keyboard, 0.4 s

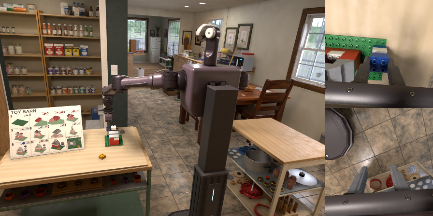R 345 666 1702, 0 100 0, 2 0 100, 44. L -365 700 1474, 0 100 0, -25 0 97, 30. Base. Camera 789, 2 33 94, 100 -5 0

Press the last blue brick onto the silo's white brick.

L> f7 w1 x30
